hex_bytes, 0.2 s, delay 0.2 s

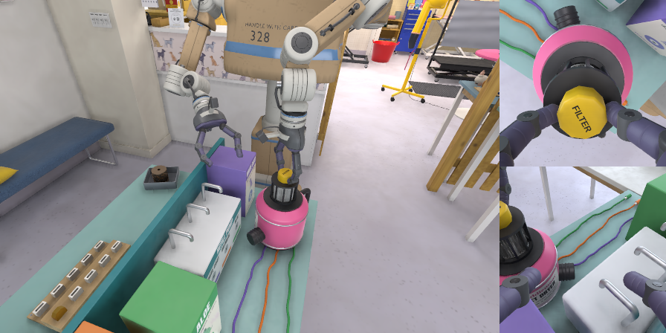R -61 392 569, 39 57 -72, -88 0 -48, 71, tips 0 -44 146, 0 43 147. L 104 415 531, 0 100 0, -36 0 93, 35, tips 0 26 146, 0 -26 146. Camera 657, 1 60 80, 100 -2 0

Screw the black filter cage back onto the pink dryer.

8027FC8008008008006E78008008008008008008067FF80780280170AAA48008538038007A3807
